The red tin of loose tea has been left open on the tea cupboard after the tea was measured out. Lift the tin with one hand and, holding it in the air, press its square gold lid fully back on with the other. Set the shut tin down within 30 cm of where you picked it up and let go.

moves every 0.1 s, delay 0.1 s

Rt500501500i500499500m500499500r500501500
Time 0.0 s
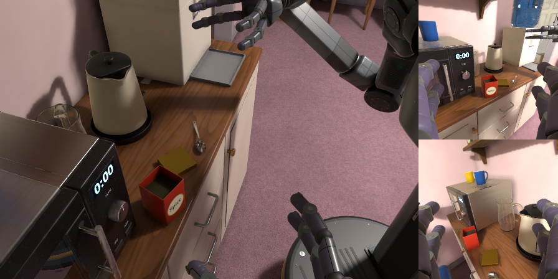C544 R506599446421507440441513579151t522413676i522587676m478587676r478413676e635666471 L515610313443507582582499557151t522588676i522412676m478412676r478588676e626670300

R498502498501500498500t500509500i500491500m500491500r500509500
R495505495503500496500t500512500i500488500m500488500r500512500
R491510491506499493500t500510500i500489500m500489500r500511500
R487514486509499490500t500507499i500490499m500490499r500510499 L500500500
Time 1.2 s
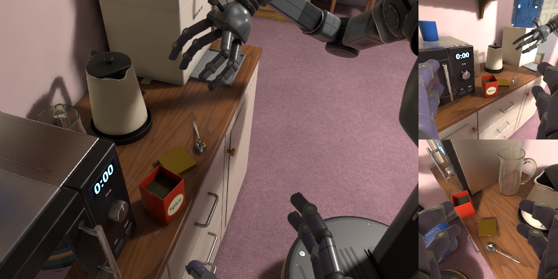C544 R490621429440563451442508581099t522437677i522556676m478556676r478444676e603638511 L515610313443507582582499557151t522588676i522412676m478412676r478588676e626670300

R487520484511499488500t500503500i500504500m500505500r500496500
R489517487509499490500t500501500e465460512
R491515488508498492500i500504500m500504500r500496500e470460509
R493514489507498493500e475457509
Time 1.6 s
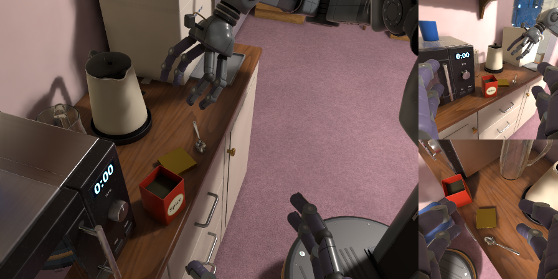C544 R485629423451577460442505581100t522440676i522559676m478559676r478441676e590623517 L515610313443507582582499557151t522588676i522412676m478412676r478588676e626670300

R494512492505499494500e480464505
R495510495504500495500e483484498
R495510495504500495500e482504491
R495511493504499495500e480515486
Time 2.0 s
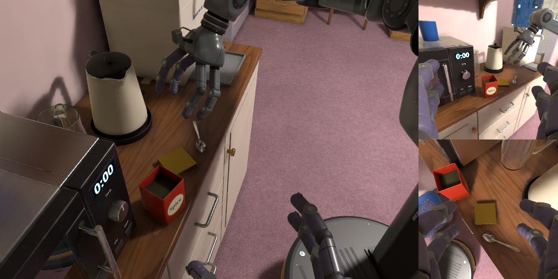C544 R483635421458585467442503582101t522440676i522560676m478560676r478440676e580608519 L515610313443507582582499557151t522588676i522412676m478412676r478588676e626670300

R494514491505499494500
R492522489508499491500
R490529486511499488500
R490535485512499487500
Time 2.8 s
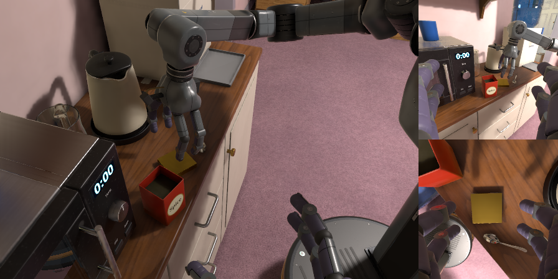C544 R478661413489599491441501580101t522440676i522560676m478560676r478440676e555624495 L515610312443507582582499557151t522588676i522412676m478412676r478588676e626670300

R502518499504500496500
R501508501
R500501501500500500500
hold
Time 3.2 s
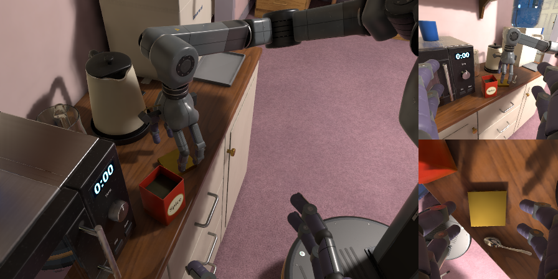C544 R479668413494600496441500580101t522440676i522560676m478560676r478440676e553626491 L515610313443507582582499557151t522588676i522412676m478412676r478588676e626670300

hold
R500506499t500507500i500496500m500496500r500504500
R500513498
R500519499i500496500m500496500r500504500
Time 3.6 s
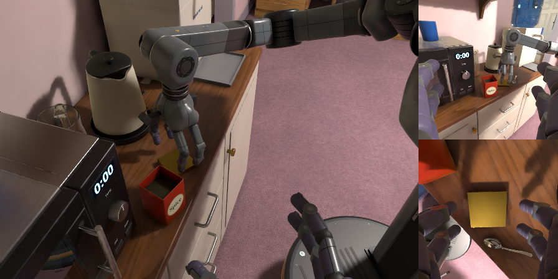C544 R479670413494600496441500580095t522444676i522558676m478558676r478442676e553626491 L515610313443507582582499557151t522588676i522412676m478412676r478588676e626670300

R500521499t500501500i500496500m500496500r500504500e505508499
R500518499i500496500m500496500r500504500e504508498
R500512500t500501500
R501506500i500496500m500496500r500504500
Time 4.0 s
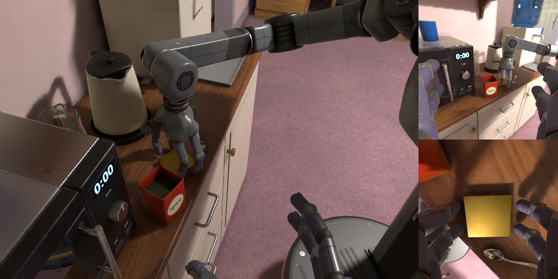C544 R478678412495600496441500580088t522446676i522553676m478554676r478447676e555629491 L515610313443507582582499557151t522588676i522412676m478412676r478588676e626670300

Rt500508499i500487499m500487499r500513499
Rt500502500i500497500m500497500r500503500
Rt500502500i500498500m500498500r500502500
Rt500505500
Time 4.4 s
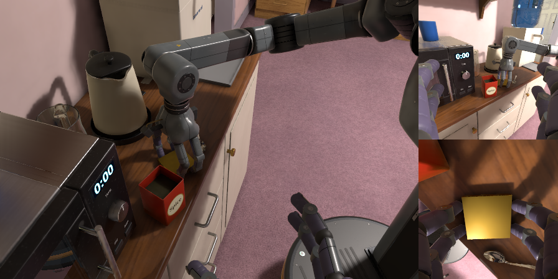C544 R479679412494600496441500580077t522450676i522547676m478547676r478452676e555629491 L515610313443507582582499557151t522588676i522412676m478412676r478588676e626670300

Rt500505500
Rt500501500
Rt500508499i500485498m500485498r500515498
Rt500519496i500471494m500471494r500529494
Rt500527494i500461490m500461490r500539490
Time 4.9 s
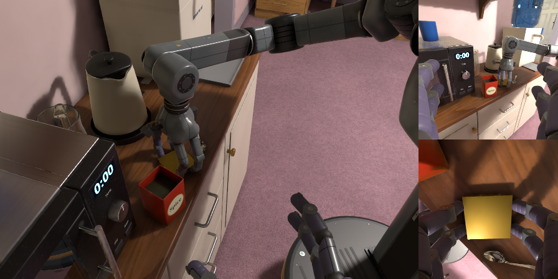C544 R479679412494600496441500580071t522454676i522545676m478545676r478455676e555629491 L515610313443507582582499557151t522588676i522412676m478412676r478588676e626670300

hold
hold
Ri500463490
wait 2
R500498500
R500491500500499500500
R500483500500497500500
R500477500500492500500
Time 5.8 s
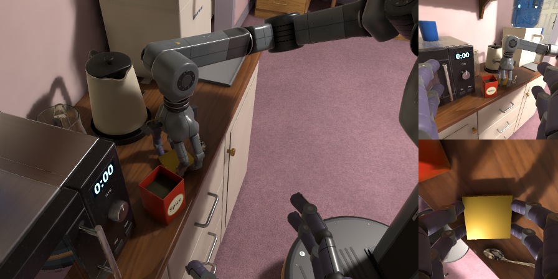C544 R479676412494600496440500580071t522455676i522544676m478545676r478455676e555629491 L515610313443507582582499557151t522588676i522412676m478412676r478588676e626670300

R500474500499487500500
R499473500499484500500
R499475501499483499500
R500476501499483499500
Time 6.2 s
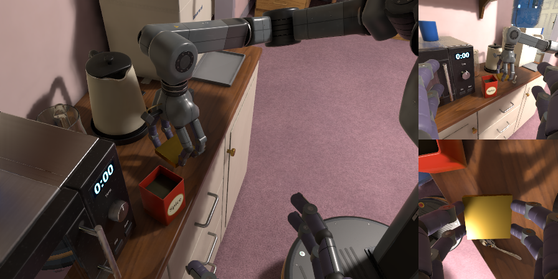C544 R479665412495600494425501566071t522455676i522544676m478545676r478455676e553625491 L515610313443507582582499557151t522588676i522412676m478412676r478588676e626670300

R500476501499483500500 L500501501t500496500i500504500m500504500r500496500
R500475500499483500500 L497503506498499499500t500488500i500512500m500512500r500488500
R500475499499483499500 L494507513495497497500t500488500i500512500m500512500r500488500
R499477499499483499500e492484500 L489512523493495495500t500491500i500511500m500511500r500489500
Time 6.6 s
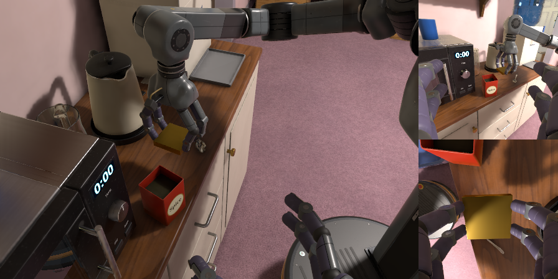C544 R479654412498600491410502544071t522455676i522544676m478545676r478455676e550621492 L514611314442510581581499558138t522579676i522421676m478421676r478579676e626670300

R499477499499483500500e492479502 L486518531491494493500t500494500i500511500m500511500r500489500
R498477498499483500500e492479501 L484522534490493492500t500495500i500511500m500511500r500489500
R498478497499483499500e491480499 L483525535490493492500t500495500i500511500m500511500r500489500
R497479495499484499500e490480497 L483528535491493492500t500493500i500504500m500504500r500496500
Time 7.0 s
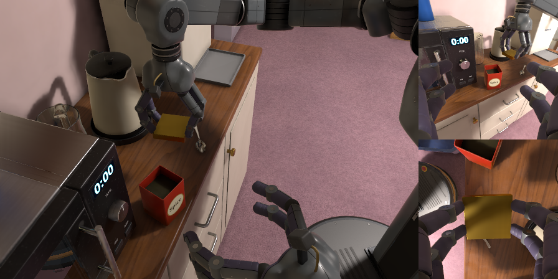C544 R478644411501599490402503519071t522455676i522544676m478545676r478455676e547613492 L507620328437527573575500566116t522570676i522435676m478435676r478565676e628670300

R497479494499484499500e490481495 L484529534492493492500t500492500i500504500m500504500r500496500
R496480492499483499500e490482493 L484530533493494493500t500491500i500504500m500504500r500496500
R496481491499483499500e489483490 L485530533494495494500t500501500i500506500m500506500r500494500
R494483489499483499500e489482489 L485532532494495494500t500492500i500519499m500519499r500481499
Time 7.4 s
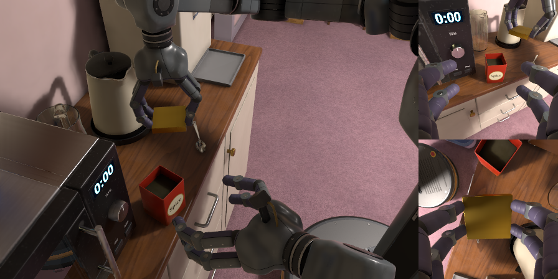C544 R477635409505599489400505493071t522455676i522544676m478545676r478455676e542605490 L500634342434541563569500572100t522560676i522441676m478441676r478559676e628671301

R493484487499483500500e489481488 L485534531494495494500t500497500i500501500m500501500r500499500
R493486486500484500500e490481488 L485535530495495494500t500492500i500507500m500507500r500493500
R494488486500486499500e490483486 L486534530496495495500t500501500i500491500m500491500r500509500
R495492489500490500500e492488488 L487533527497496496500
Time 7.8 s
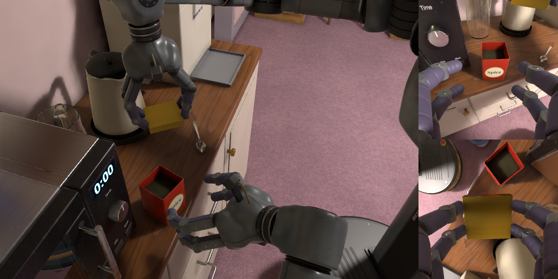C544 R474628402510599491406506466071t522455676i522544676m478545676r478455676e536595482 L492651357434553553563500578086t522555676i522449676m478449676r478551676e626672307

R497495492499493500500e496491494 L488530524497496496500
R498498497 L491524518498497497500
L495515512
L498507506499499499500
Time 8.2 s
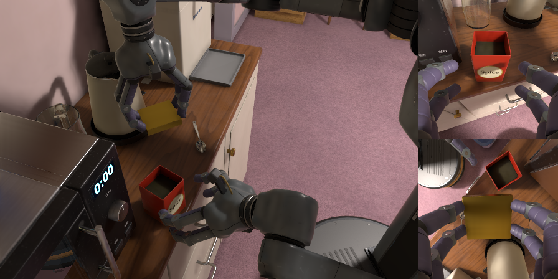C544 R472627400510599490409506460071t522455676i522544676m478545676r478455676e535592481 L489661365434557549559500580095t522557676i522442676m478442676r478558676e625672311

R501499499
L500499500500500500500
hold
L499501500t500496500i500504500m500504500r500496500
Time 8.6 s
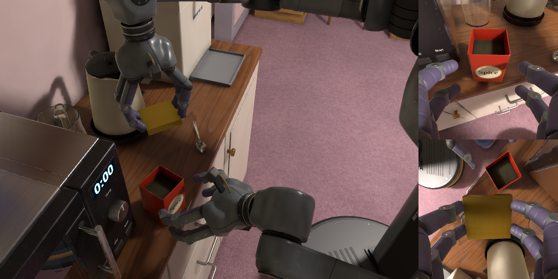C544 R473627400510599490409505460071t522455676i522544676m478545676r478455676e535592481 L488662366434558548559500581096t522557676i522442676m478442676r478558676e624672311

L494505503t500495500i500505500m500505500r500495500
L488510508i500505500m500505500r500495500e494500509
L482516513500499500500t500497500i500505500m500505500r500495500
L478520517t500497500i500506500m500506500r500494500
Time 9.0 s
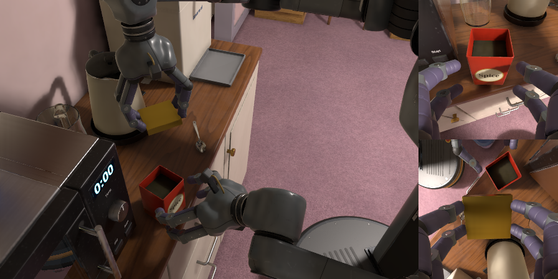C544 R473627400510599490408505460071t522455676i522544676m478545676r478455676e535592481 L484665368434558548559500581086t522552676i522447676m478447676r478553676e623672313

L479518515t500489499i500517499m500517499r500483499
L483514512t500497500i500505500m500505500r500495500
L488511508t500502500i500496500m500496500r500504500e493499508
L491511507t500505500i500492500m500492500r500506500e495500508
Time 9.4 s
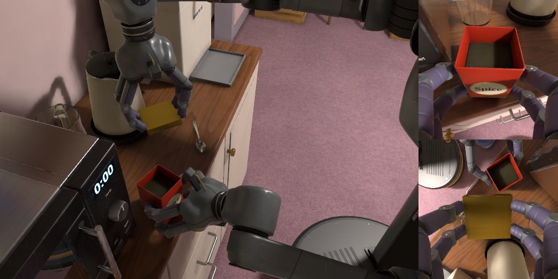C544 R473627400510599490408505460071t522455676i522544676m478545676r478455676e535592481 L476672374434558548558500581072t522547676i522455676m478455676r478546676e617671317

L494505504r500505500
L498501501t500501500i500498500m500498500r500502500
hold
Lt500495500i500505500m500505500r500495500
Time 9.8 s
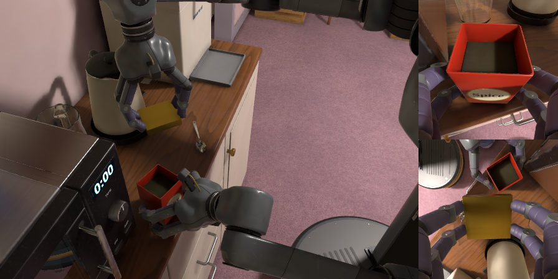C544 R473627400510599490408506460071t522455676i522544676m478545676r478455676e535592481 L474674376434558548558500581082t522550676i522449676m478449676r478551676e616671319

hold
Lt500495500i500505500m500505500r500495500
Lt500495500i500505500m500505500r500495500
Lt500500499i500505500m500505500r500495500
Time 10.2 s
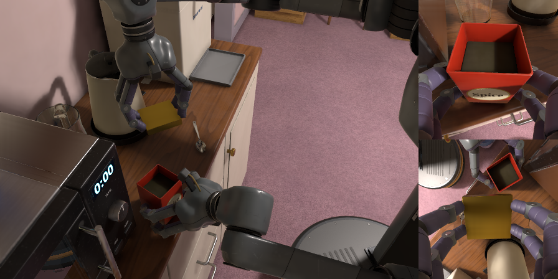C544 R473627400510599490408505460071t522455676i522544676m478545676r478455676e535592481 L474674376433558548558500581071t522545676i522455676m478455676r478546676e616671319

Lt500501500i500500501m500500501r500500501
Lt500490498i500513498m500513498r500487498
Lt500478496i500527494m500527494r500472494
Lt500472493i500538488m500538488r500461488
Lm500538489r500462489
Li500537489
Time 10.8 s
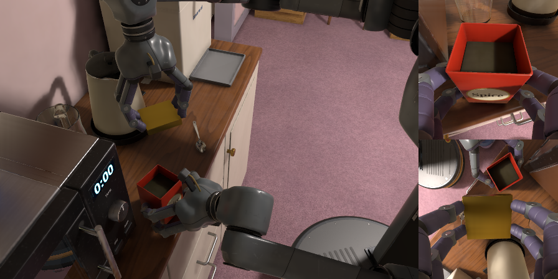C544 R473627400510599490408505460071t522455676i522544676m478545676r478455676e535592481 L474674376433558548558500581067t522543675i522457675m478457675r478543676e616671319

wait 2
L500491501500501500500
L500483503500502500500
L499478510500507500500
L498478517500512500500e478493500
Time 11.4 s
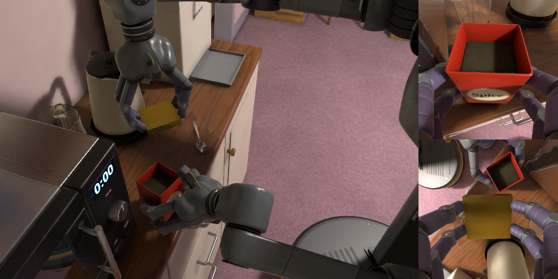C544 R473627400510599490408506460071t522455676i522544676m478545676r478455676e535592481 L474671376434558548559500580067t522543675i522458675m478457675r478543676e614671318

L497481521500515500500e475491502
L497485523500516500500e474490501
L498486523501517500500e474488501
L498487523501517500500e474487503
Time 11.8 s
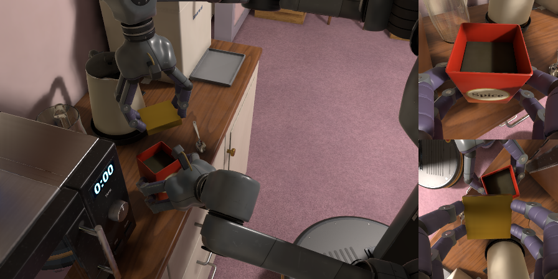C544 R473627400510599490408505460071t522455676i522544676m478545676r478455676e535592481 L473663387448558563577500564067t522543675i522458675m478457675r478543676e600666319

L498487522500515500500e475487504
R500501500 L498489520500514500500e478488505
R499505500 L498491515500510501500
R498510500 L499494509500506500500
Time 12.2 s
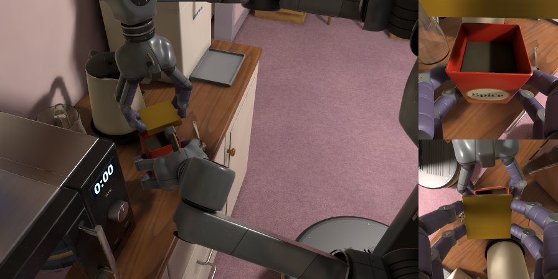C544 R473627400510599490408505460071t522455676i522544676m478545676r478455676e535593481 L473658396462558572589500546067t522543675i522458675m478457675r478543676e592661320

R498511500 L500497504501503500500
R499510501
R500506501
R501502500
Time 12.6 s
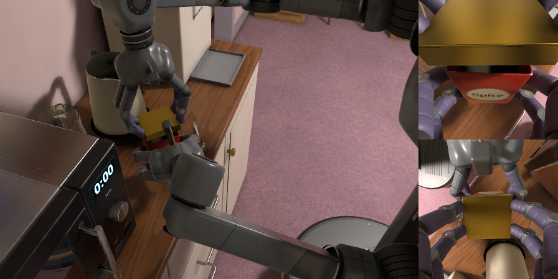C544 R472631400510599490408506460071t522455676i522544676m478545676r478455676e535594481 L473657398466557575591500541067t522543675i522458675m478457675r478543676e589659321

hold
hold
R498502501501501500500
R497505501
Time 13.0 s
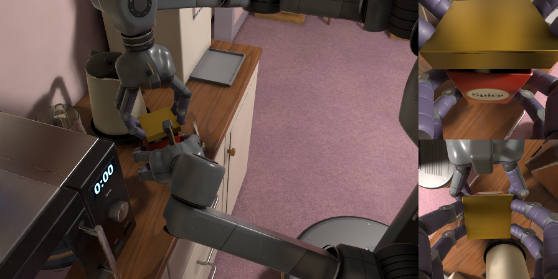C544 R472632400510599490408506460071t522455676i522544676m478545676r478455676e535594481 L473657398466557575591500541067t522543675i522458675m478457675r478543676e590659321

R498505500501501500500
R500503500
R503501499
R505500498
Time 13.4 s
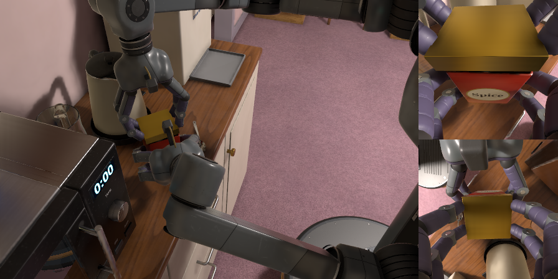C544 R471634401510599492408506462071t522455676i522544676m478545676r478455676e535595481 L473657398466557575591500541067t522543675i522458675m478457675r478543676e590659321

R505501498501500502500
R503502499502500503500
R501504500502499504500
R500504500501500504500 L500498500
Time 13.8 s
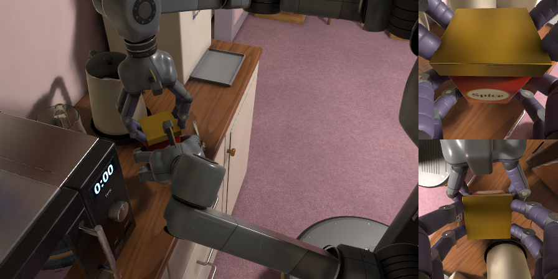C544 R472635400508599493408504462071t522455676i522544676m478545675r478455676e536595481 L473657398466557575591500541067t522543675i522458675m478457675r478543676e590660321

R500503500501500503500
hold
hold
hold
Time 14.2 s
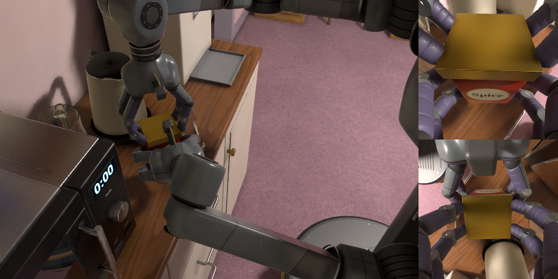C544 R472636400503600495408501461071t522455676i522544676m478545676r478455676e536595483 L473657398466557575591500541067t522543675i522458675m478457675r478543676e590659321

R501505500
R501511500
R500515500
R500516500
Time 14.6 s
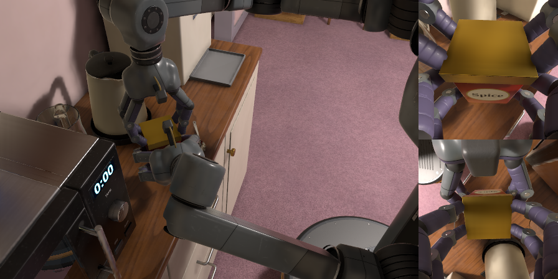C544 R472639400503600495408501461071t522455676i522544676m478545675r478455676e536596483 L473657398466557575591500541067t522543675i522457675m478457675r478543676e590659321

R501518500
R501518500
R501516501
R501514501
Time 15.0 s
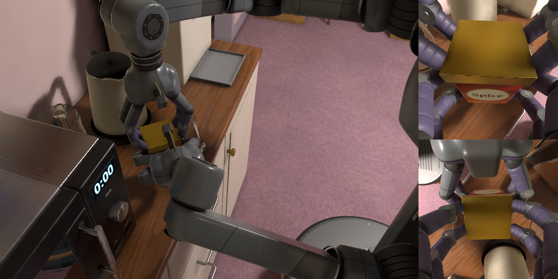C544 R472642400503600494408501461070t522455676i522544675m478545675r478455675e537597483 L473660398467558574591499541067t522543675i522457675m478457676r478543676e590660321

hold
hold
R501508500
R501503500
R501499500
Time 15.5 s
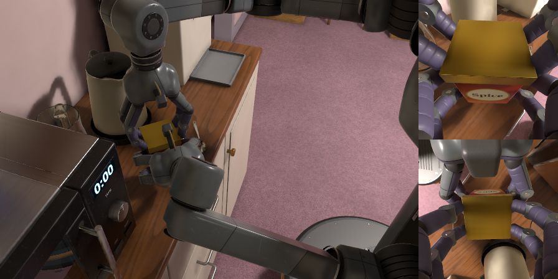C544 R472641400503600494408501461070t522455676i522544675m478545675r478455675e537597483 L473659398467558574591499541067t522543675i522457675m478457676r478543676e590660321

R501496500
R501495500
R501496500
R501498499
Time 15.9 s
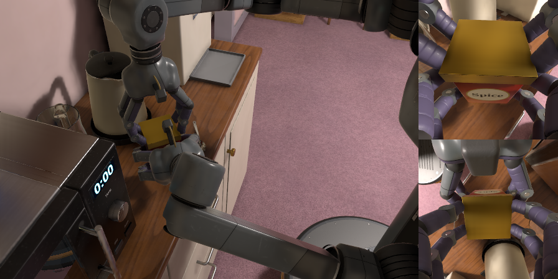C544 R472638401503600495408501461070t522455676i522544675m478545675r478455676e537596483 L473656398466557575591500541067t522543675i522457675m478457675r478543676e590659321

hold
hold
hold
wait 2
L501501500
